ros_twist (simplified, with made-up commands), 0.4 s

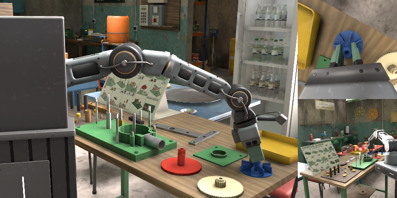R -157 -659 50, -15 -33 -93, -91 43 0, 24. Base. Camera -1087 -108 474, 95 -22 -24, -22 -97 1

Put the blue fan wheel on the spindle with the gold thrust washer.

twist: {linear: {x: 0.024, y: 0.026, z: 0.062}, angular: {x: 0.00, y: 0.00, z: -0.01}}
gripper: {position: 0.001}
cmd_vel: {linear: {x: 0.000, y: 0.000}, angular: {z: 0.000}}
